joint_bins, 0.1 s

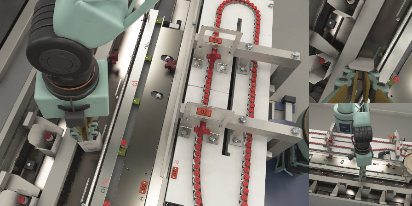R joints -19 39 99 4 36 87, 808 284 66, 9 7 -99, -94 -31 -11, 9. Torso joints 145. Camera 610 474 709, 7 -43 -90, -98 -22 3

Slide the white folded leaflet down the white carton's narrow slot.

127 128 127 125 129 131 12 128
